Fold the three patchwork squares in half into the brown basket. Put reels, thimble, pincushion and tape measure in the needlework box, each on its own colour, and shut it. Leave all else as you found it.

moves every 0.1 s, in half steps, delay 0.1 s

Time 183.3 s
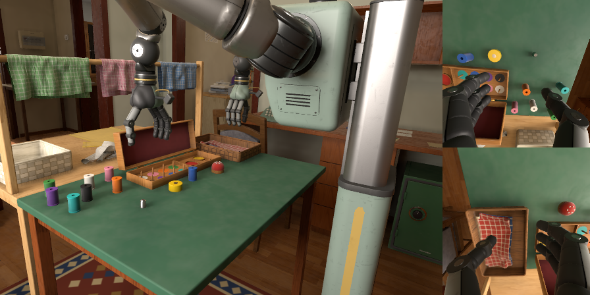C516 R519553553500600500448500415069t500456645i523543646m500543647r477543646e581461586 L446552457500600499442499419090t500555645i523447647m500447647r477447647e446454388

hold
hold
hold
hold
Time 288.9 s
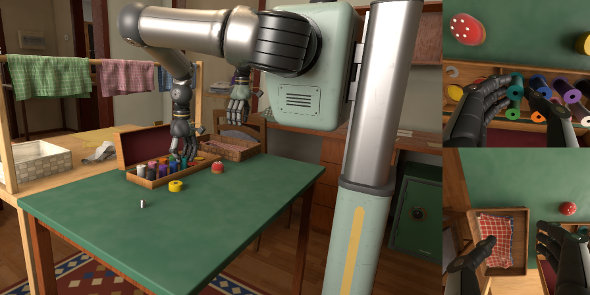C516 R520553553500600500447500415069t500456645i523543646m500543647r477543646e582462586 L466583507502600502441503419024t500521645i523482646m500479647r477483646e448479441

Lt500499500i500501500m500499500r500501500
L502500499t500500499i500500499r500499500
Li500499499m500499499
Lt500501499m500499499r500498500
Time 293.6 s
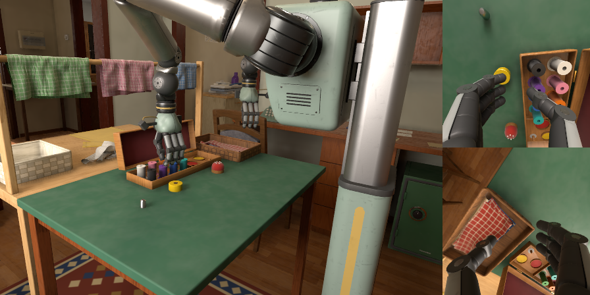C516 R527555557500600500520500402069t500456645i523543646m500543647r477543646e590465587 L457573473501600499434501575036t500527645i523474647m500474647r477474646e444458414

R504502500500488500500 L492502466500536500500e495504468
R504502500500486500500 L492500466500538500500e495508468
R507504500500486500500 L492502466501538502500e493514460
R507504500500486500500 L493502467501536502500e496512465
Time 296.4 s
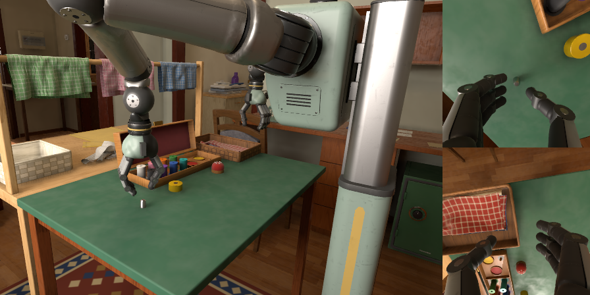C516 R535558560500600500579500439069t500456645i523543646m500543647r477543646e600470587 L447582436500600500593500538032t500526645i523476646m500476647r477476646e445475372

Re500492500
L501504497
hold
hold
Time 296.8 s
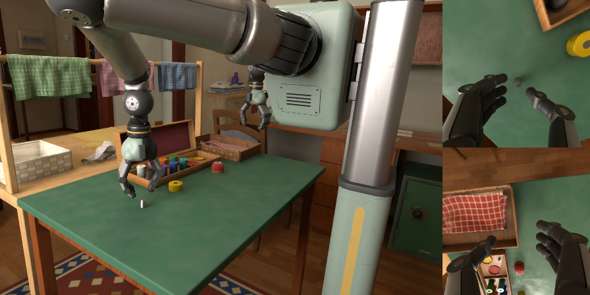C516 R534558561500600500581500441069t500456645i523543646m500543647r477543646e600469587 L447583436500600500593500538032t500526645i523476646m500476647r477476646e444475372

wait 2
L503502501
hold
L503502501
hold
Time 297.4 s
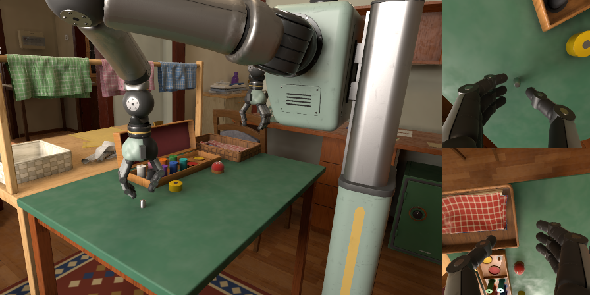C516 R535558561500600500580500441069t500456645i523543646m500543647r477543646e600469587 L447583436500600500593500538032t500526645i523476646m500476647r477476646e444475372

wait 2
L503508498t500499500m500501500
L503514498t500496499i500502500m500502500r500502500
L505522497t500501500i500499500m500501500r500499500e497520499
L505526497t500497500i500502500m500502500r500501500e497526499
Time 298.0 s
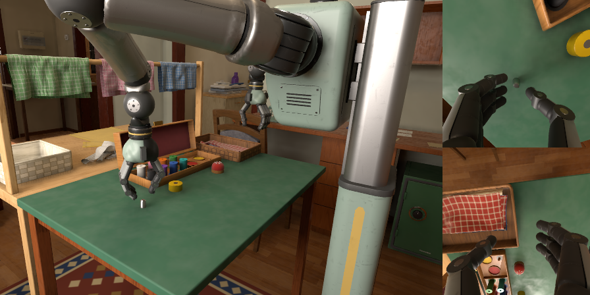C516 R535558561500600500580500441069t500456645i523543646m500543647r477543646e600469587 L447584436500600500593500538031t500525645i523477646m500477647r477476646e444476373

L502524496t500500501i500501500m500501500
L501520497t500499500i500501500r500501500
L502518499t500496499i500502500m500503500r500502500
L502516499t500498500m500501500
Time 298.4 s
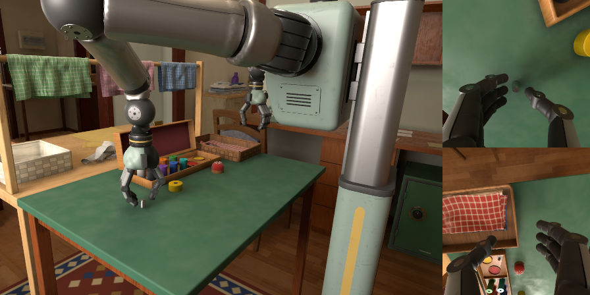C516 R534558561500600500580500441069t500456645i523543646m500543647r477543646e600469587 L448589436500600500593500538028t500524645i523478646m500478647r477477646e444480373

L502510499t500498500i500501500r500501500
L502506499t500495499i500502500m500502500r500502500
L502504499t500501500i500499500m500501500r500499500
Lt500501500i500500501m500499500r500501500
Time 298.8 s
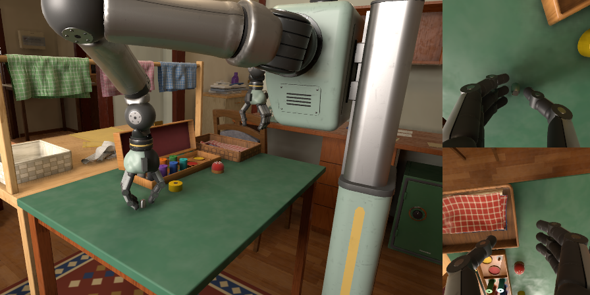C516 R535558561500600500580500441069t500456645i523543646m500543647r477543646e600469587 L448591436500600500593500538024t500521644i523479646m500480647r477478646e443482373

Lt500502501i500500501m500499500
Li500501500
Lt500500501i500503499m500502500
Lt500496500i500504499m500504500r500504500
Li500503500
Lt500497499i500501500m500501500r500500501
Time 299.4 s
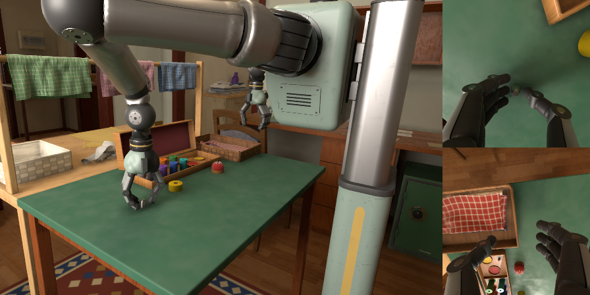C516 R535558561500600500580500441069t500456645i523543646m500543647r477543646e600469587 L448592436500600500593500538021t500520645i523482646m500482647r477481646e443482373

Lt500495499i500502500m500502500r500501500
Lt500497500i500503500m500503500r500502500
Lt500497500i500504500m500504500r500505500
Lt500501501m500501500
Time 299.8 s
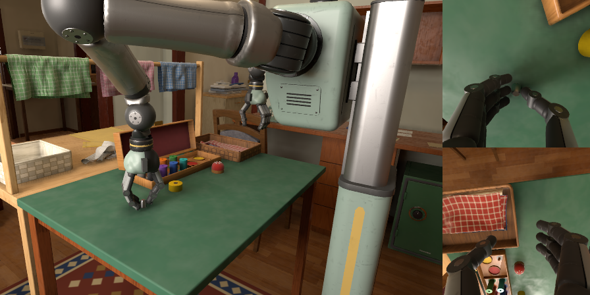C516 R535558561500600500580500441069t500456645i523543646m500543647r477543646e600469587 L448592436500600500593500538016t500517645i523484646m500483647r477483646e443482373

Lt500498499i500500499m500502499r500500499
Lt500495498i500501499m500503499r500500499
hold
Lm500504499r500501500
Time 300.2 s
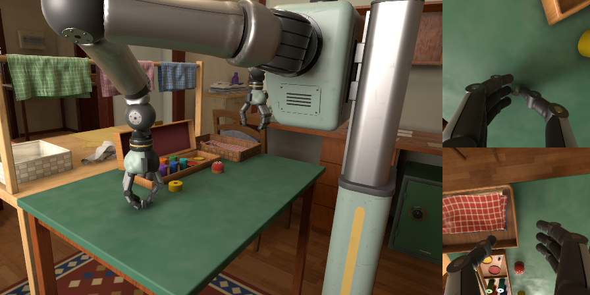C516 R535558561500600500580500441069t500456645i523543646m500543647r477543646e600469587 L448592436500600500593500538015t500516644i523486646m500484647r477485646e443482373

Lt500496499i500501500
hold
hold
L501496497m500505498
L501486497
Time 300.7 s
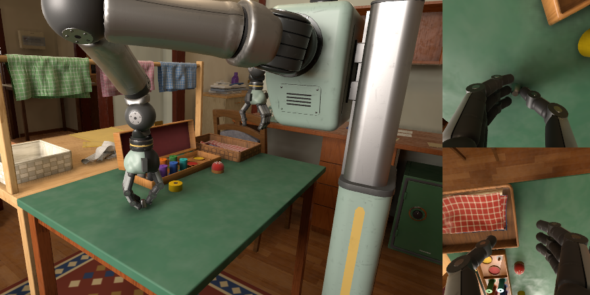C516 R535558561500600500580500441069t500456645i523543646m500543647r477543646e600469587 L448592436500600500593500538014t500515644i523487646m500483647r477486646e443482373

L500476500
L503472501
L506470506
L509466516
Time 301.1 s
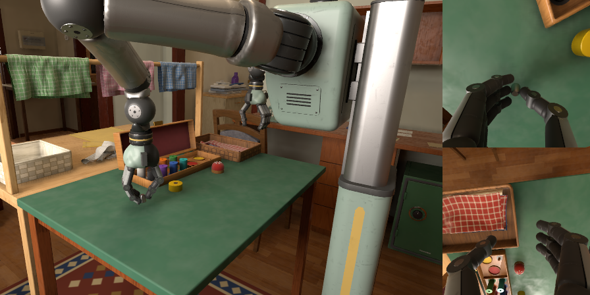C516 R535558561500600500580500441069t500456645i523543646m500543647r477543646e600469587 L448587436500600500593500538014t500515644i523487646m500483647r477486646e444480372

L522466538
L532468560
L538474573
L541484575e485478585
